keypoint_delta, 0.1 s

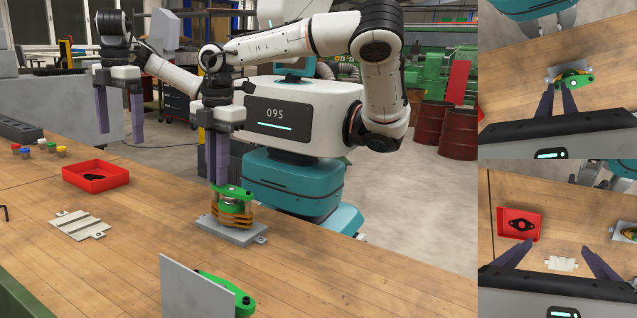R -289 241 905, 0 100 0, 79 0 -61, 128. L -41 304 776, 1 100 0, 72 -1 -69, 19. Base. Camera 418, 1 32 95, 100 -2 0

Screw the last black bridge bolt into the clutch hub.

R500500500 L500500500508500513491500487
